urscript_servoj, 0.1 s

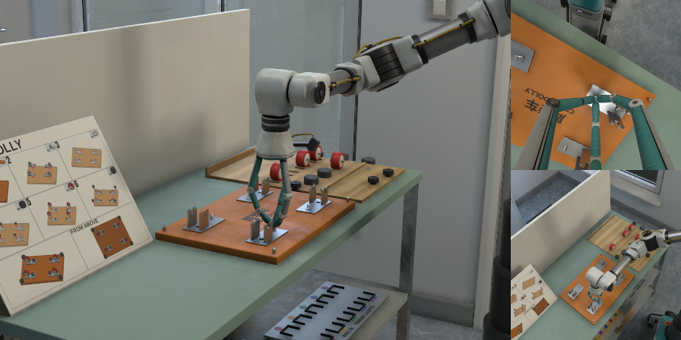R joints 64 -6 -82 73 61 -92 1, 544 190 48, 0 0 -100, 26 97 0, 3, tips 0 -8 199, 7 4 199, -6 3 199. Torso joints 468. Base. Camera 166 1819 636, 24 -93 -27, -97 -25 0
servoj([1.1091, -0.1005, -1.4246, 1.2729, 1.0648, -1.6084, 0.0199])
rq_move(251)
set_thumb([0.000, -0.008, 0.199])
set_index([0.007, 0.004, 0.199])
set_middle([-0.006, 0.003, 0.199])
set_torso([0.468])
set_base([0.000, 0.000, 0.0000])

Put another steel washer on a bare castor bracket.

servoj([1.1014, -0.1021, -1.4306, 1.2632, 1.0586, -1.5969, 0.0159])
rq_move(255)
set_thumb([0.000, -0.001, 0.197])
set_index([-0.001, -0.002, 0.196])
set_middle([0.003, -0.002, 0.196])
